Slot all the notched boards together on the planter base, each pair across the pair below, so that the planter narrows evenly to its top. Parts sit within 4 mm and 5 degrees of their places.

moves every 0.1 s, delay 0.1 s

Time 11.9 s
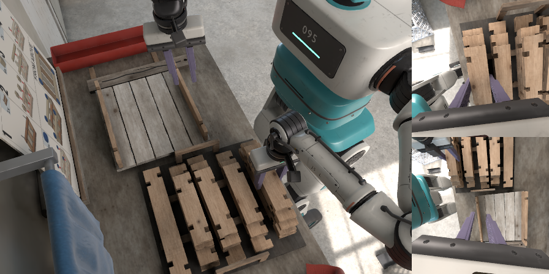C558 R487660394511599501401511489034e479601468 L543713346500600500406500467050e587639285

hold
hold
L500499500
R500500500500504498500 L500491500
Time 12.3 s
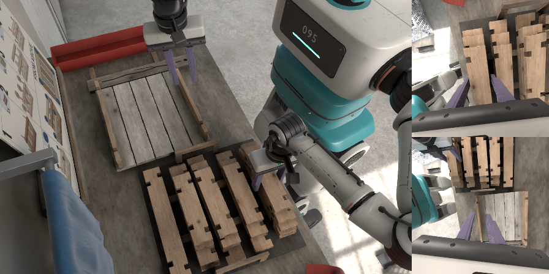C558 R487660394511599501401511489034e479601468 L543713346500600500406501467062e587639285

R501500500501508496500 L500479500
R502500500500514493500 L497466499e498479499
R503499499500518491500 L493459498500500500497
R503499498499521489500 L474470495
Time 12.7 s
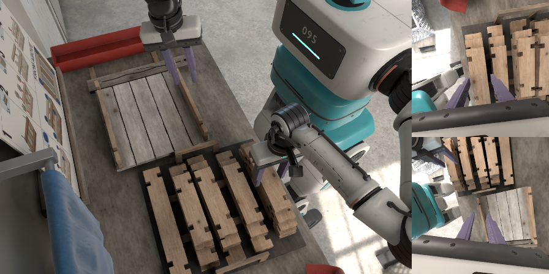C558 R488660394520598499402520508034e479604469 L542700345500600500406500467062e587632285

R503499497498523489500 L453489490
R502500497496525488500 L441500488
R502499497495525488500 L438502487
R502498497494524489500e501507526 L437502487e467499518
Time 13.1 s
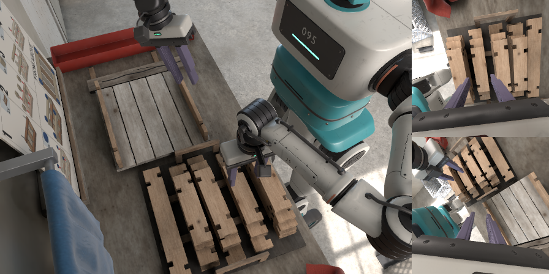C558 R489659392533593486414536537034e478606474 L522697341502600501405502467062e578631289

R501498496494524490500 L438503486e465498521
R500499495493524490500 L438504486e465500523
R500499495492524491500 L438504486e464502528
R500498496491523492500 L440503487e465501531
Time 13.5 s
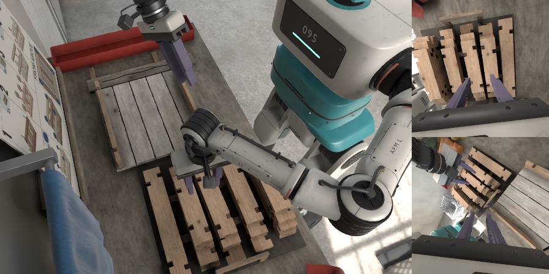C558 R489659390537584461442554562034e480611489 L492698335502600501406502467059e558631301

R499497496491521494500 L444502487
R498498496491520495500 L453507489
R498498496491518495500 L465516492
R498498497493515496500 L478520494
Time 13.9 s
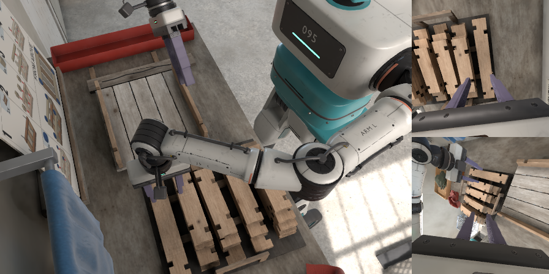C558 R488658389530576442465565567034e484615499 L473700331502600501406502467059e547632314

R499499498495511498500 L490520497
R499499499497506499500 L497516498
L500508499
R500500500
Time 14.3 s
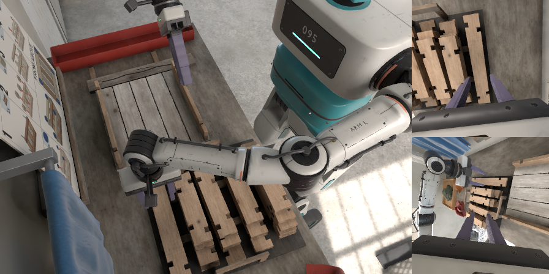C558 R488657388523571434476570567034e487617506 L470707330501600501405501467059e543636320

hold
hold
hold
L500507499
L501514499
